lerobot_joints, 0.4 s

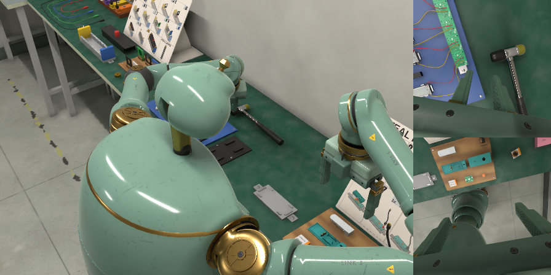R joints 130 54 -78 124 -108 139 -156, 346 -223 329, 0 0 -100, 0 -100 0, 110. L joints 81 64 -73 91 97 -106 121, 546 468 71, 16 28 -95, 87 -49 0, 32. Torso joints 266. Base. Camera -247 -644 1041, 41 66 -63, 83 -56 -4
{"right_j1.pos": 130.0, "right_j2.pos": 54.5, "right_j3.pos": -78.2, "right_j4.pos": 123.6, "right_j5.pos": -107.7, "right_j6.pos": 139.1, "right_j7.pos": -156.4, "right_grip.pos": 100, "left_j1.pos": 81.0, "left_j2.pos": 64.1, "left_j3.pos": -73.4, "left_j4.pos": 91.1, "left_j5.pos": 96.6, "left_j6.pos": -106.3, "left_j7.pos": 120.5, "left_grip.pos": 29, "t1.pos": 266.0, "forward.pos": 0.0, "left.pos": 0.0, "turn_left.pos": 0.0}

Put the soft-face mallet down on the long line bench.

{"right_j1.pos": 130.0, "right_j2.pos": 54.4, "right_j3.pos": -78.1, "right_j4.pos": 123.6, "right_j5.pos": -107.6, "right_j6.pos": 139.2, "right_j7.pos": -156.3, "right_grip.pos": 100, "left_j1.pos": 86.3, "left_j2.pos": 44.0, "left_j3.pos": -77.5, "left_j4.pos": 64.5, "left_j5.pos": 92.2, "left_j6.pos": -117.0, "left_j7.pos": 145.9, "left_grip.pos": 29, "t1.pos": 265.9, "forward.pos": 0.0, "left.pos": 0.0, "turn_left.pos": 0.0}
